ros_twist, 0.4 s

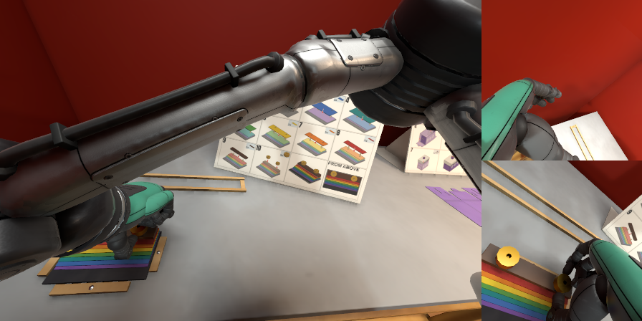R 451 47 24, 0 -1 -100, 93 -36 0, 16, tips 17 25 106, 17 69 108, 6 43 72, -10 40 61, -22 40 56. L 238 329 386, 80 -49 -36, -48 -87 10, 96, tips 15 12 123, 21 -106 124, 4 -106 125, -13 -107 122, -28 -104 102. Base. Head -20 14. Camera 257 -32 308, 75 -33 -57, -32 -94 13

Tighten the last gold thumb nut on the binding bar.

right_twist: {linear: {x: 0.005, y: 0.004, z: 0.000}, angular: {x: 0.00, y: 0.02, z: 2.08}}
right_gripper: {position: 0.016}
right_thumb: {thumb_x: 0.000, thumb_y: 0.000, thumb_z: 0.000}
right_index: {index_x: 0.000, index_y: 0.000, index_z: 0.000}
right_middle: {middle_x: 0.000, middle_y: 0.000, middle_z: 0.002}
right_ring: {ring_x: 0.000, ring_y: -0.001, ring_z: 0.006}
right_little: {little_x: 0.001, little_y: 0.000, little_z: 0.003}
left_twist: {linear: {x: 0.000, y: 0.000, z: 0.000}, angular: {x: 0.00, y: 0.00, z: 0.00}}
left_gripper: {position: 0.096}
left_thumb: {thumb_x: 0.000, thumb_y: 0.000, thumb_z: 0.000}
left_index: {index_x: 0.000, index_y: 0.000, index_z: 0.000}
left_middle: {middle_x: 0.000, middle_y: 0.000, middle_z: 0.000}
left_ring: {ring_x: 0.000, ring_y: 0.000, ring_z: 0.000}
left_little: {little_x: 0.000, little_y: 0.000, little_z: 0.000}
cmd_vel: {linear: {x: 0.000, y: 0.000}, angular: {z: 0.000}}
head: {pan: 0.00, tilt: 0.00}
